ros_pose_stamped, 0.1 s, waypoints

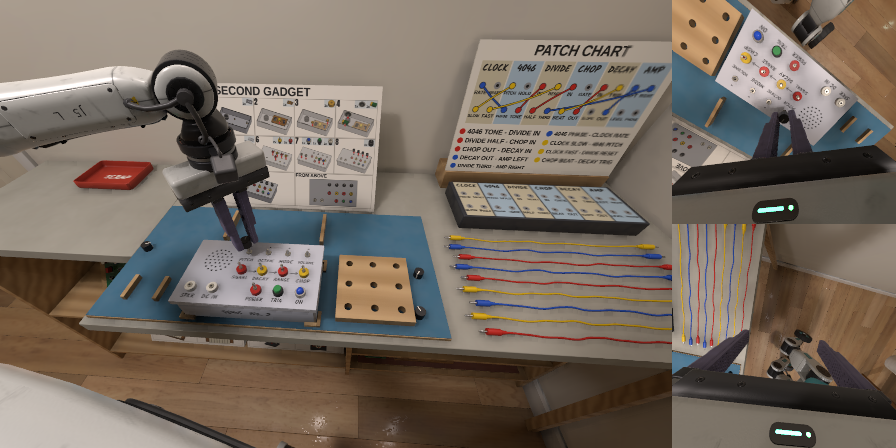R 300 -386 254, 0 0 -100, -94 -33 0, 128. L 401 280 107, 0 0 -100, -85 53 0, 18. Base. Camera 148 24 458, 68 21 -70, 30 -95 0
right_pose: {position: {x: 0.3002, y: -0.3861, z: 0.2541}, orientation: {x: -0.815, y: 0.580, z: 0.001, w: 0.000}}
right_gripper: {position: 0.1280}
left_pose: {position: {x: 0.4005, y: 0.2799, z: 0.1067}, orientation: {x: -0.487, y: 0.873, z: -0.001, w: 0.001}}
left_gripper: {position: 0.0181}
base: {forward: 0.0000, left: 0.0000, turn_left: 0.000}

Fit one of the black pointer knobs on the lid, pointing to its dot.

right_pose: {position: {x: 0.3012, y: -0.3864, z: 0.2541}, orientation: {x: -0.815, y: 0.579, z: 0.003, w: -0.001}}
left_pose: {position: {x: 0.4002, y: 0.2800, z: 0.0973}, orientation: {x: -0.487, y: 0.873, z: -0.001, w: 0.000}}
left_gripper: {position: 0.0004}
base: {forward: 0.0003, left: 0.0000, turn_left: 0.000}
